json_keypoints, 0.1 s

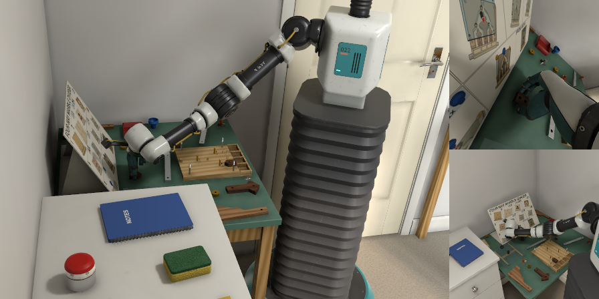R 302 -651 17, 0 0 -100, -88 -47 0, 25, tips 15 26 124, 24 66 125, 7 65 125, -10 40 60, -22 40 54. Base. Camera 1683 24 978, -84 -22 -49, -28 96 6
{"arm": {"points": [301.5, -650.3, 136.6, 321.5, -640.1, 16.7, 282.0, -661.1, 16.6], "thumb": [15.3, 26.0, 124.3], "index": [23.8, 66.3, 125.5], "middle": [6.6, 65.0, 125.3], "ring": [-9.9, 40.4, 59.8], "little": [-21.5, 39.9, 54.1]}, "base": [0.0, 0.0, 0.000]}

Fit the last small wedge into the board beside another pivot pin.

{"arm": {"points": [301.2, -650.2, 173.2, 314.6, -643.6, 53.2, 288.5, -657.5, 53.2], "thumb": [15.2, 32.9, 122.6], "index": [23.6, 64.4, 125.1], "middle": [6.4, 61.5, 124.4], "ring": [-10.0, 40.9, 59.1], "little": [-21.1, 39.7, 54.1]}}
